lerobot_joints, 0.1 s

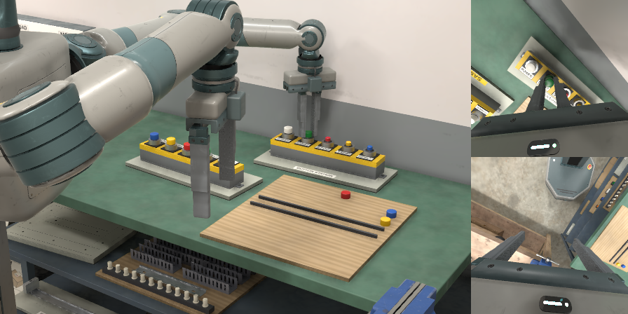R joints 113 39 -87 115 -66 98 -102, 495 -166 311, 0 0 -100, 0 100 0, 128. L joints 70 82 -70 80 87 -90 -61, 495 710 90, 0 0 -100, 85 52 0, 22. Torso joints 707. Base. Camera 807 -1221 820, -24 89 -38, 97 25 0
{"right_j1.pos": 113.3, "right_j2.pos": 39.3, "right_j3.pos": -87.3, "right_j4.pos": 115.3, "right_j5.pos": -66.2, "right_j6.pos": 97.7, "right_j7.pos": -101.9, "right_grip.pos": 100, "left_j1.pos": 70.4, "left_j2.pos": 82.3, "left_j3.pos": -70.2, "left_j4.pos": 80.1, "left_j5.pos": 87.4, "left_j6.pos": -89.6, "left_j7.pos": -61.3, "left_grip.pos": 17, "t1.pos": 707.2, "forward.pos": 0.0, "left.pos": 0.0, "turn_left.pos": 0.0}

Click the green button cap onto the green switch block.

{"right_j1.pos": 113.3, "right_j2.pos": 39.3, "right_j3.pos": -87.3, "right_j4.pos": 115.3, "right_j5.pos": -66.2, "right_j6.pos": 97.7, "right_j7.pos": -101.9, "right_grip.pos": 100, "left_j1.pos": 70.4, "left_j2.pos": 82.4, "left_j3.pos": -70.1, "left_j4.pos": 80.2, "left_j5.pos": 87.5, "left_j6.pos": -89.7, "left_j7.pos": -61.3, "left_grip.pos": 25, "t1.pos": 707.2, "forward.pos": 0.0, "left.pos": -0.1, "turn_left.pos": 0.0}
